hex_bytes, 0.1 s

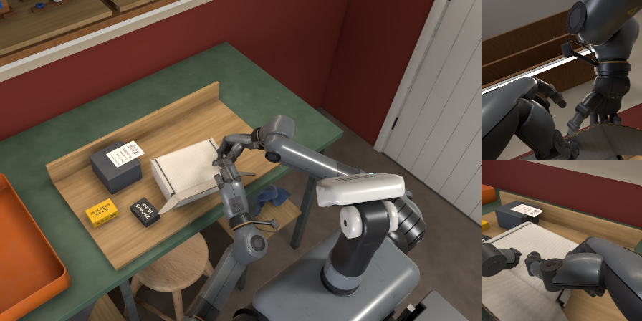R 19 1068 899, -33 90 -30, -67 0 75, 0, tips 77 44 99, 24 57 123, 6 44 75, -13 40 67. L 20 1013 817, -33 27 91, 21 95 -21, 38, tips 17 -9 123, 27 -84 125, 6 -44 75, -13 -40 66. Base. Camera 1167, 5 76 65, 100 -6 0

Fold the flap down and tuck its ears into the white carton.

800800800800800800FE6800800800800800800800800800800800800800800800800800800A17800800800800800800800800800800800800800800800
